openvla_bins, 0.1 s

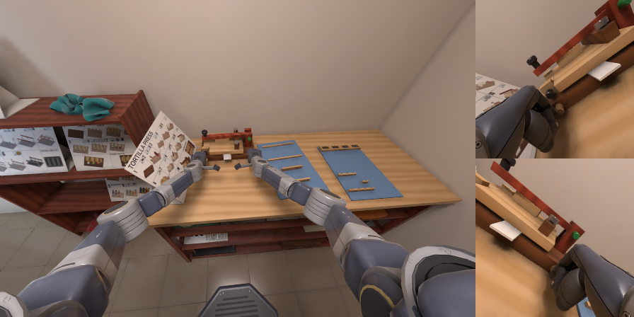R 71 8 936, -4 33 94, -8 -94 33, 0, tips 21 44 80, 17 52 126, 6 44 75, -10 40 66, -22 38 59. L -194 26 918, -3 34 94, 8 94 -34, 0, tips 21 -44 80, 16 -53 126, 6 -44 74, -10 -40 66, -22 -39 59. Base. Camera 702, 0 -70 -71

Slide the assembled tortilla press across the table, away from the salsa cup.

128 128 128 128 128 128 0 128 128 128 128 128 128 128 128 128 128 128 128 128 128 128 128 128 128 128 128 128 0 128 128 128 128 128 128 128 128 128 128 128 128 128 128 128 128 128 128
